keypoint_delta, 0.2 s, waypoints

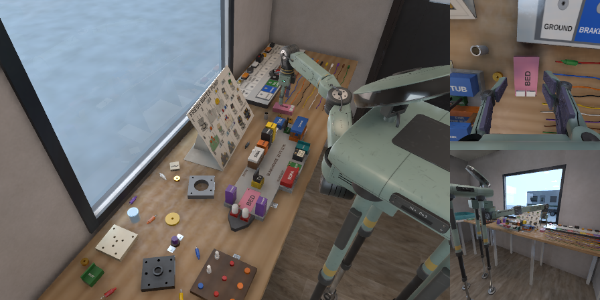R 294 935 1382, -1 100 -1, 38 1 93, 67. Base. Camera 1814, 0 69 73, 100 0 0

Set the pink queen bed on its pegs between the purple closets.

R500517500500501503500500503 B500500500
